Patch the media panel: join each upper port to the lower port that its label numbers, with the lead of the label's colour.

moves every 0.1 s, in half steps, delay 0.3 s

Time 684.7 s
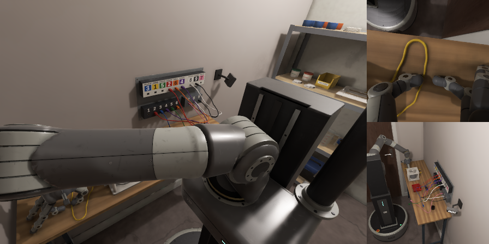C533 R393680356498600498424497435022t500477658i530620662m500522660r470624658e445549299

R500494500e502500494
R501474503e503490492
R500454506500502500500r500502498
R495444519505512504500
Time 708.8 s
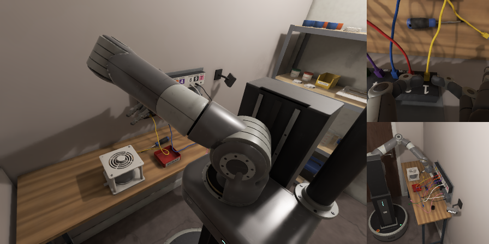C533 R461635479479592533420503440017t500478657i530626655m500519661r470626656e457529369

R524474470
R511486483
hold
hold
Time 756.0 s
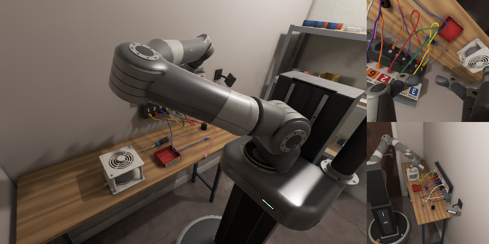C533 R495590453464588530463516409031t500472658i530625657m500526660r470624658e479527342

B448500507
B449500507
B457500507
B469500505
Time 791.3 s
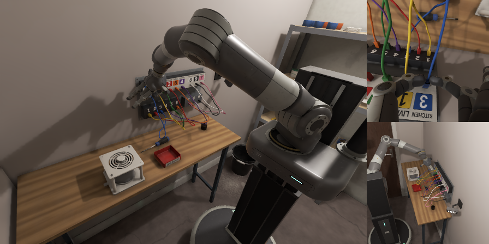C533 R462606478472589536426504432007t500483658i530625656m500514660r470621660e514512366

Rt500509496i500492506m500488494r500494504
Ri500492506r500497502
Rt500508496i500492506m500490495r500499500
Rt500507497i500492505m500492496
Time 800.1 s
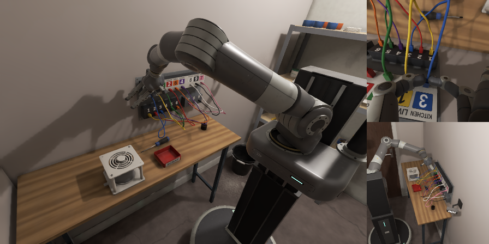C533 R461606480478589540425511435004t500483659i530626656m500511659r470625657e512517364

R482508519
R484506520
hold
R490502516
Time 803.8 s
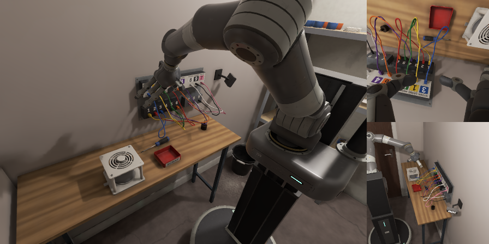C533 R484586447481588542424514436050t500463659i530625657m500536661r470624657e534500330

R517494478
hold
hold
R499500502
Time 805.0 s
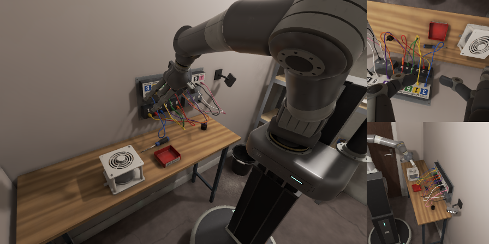C533 R494582434481589542424514437050t500463659i530625657m500536662r470624657e546500316

hold
hold
hold
hold
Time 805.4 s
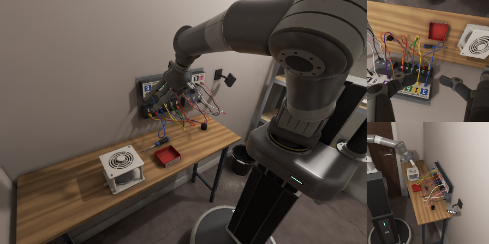C533 R494582434481589542424514437050t500463659i530625657m500536662r470624657e546500316

done
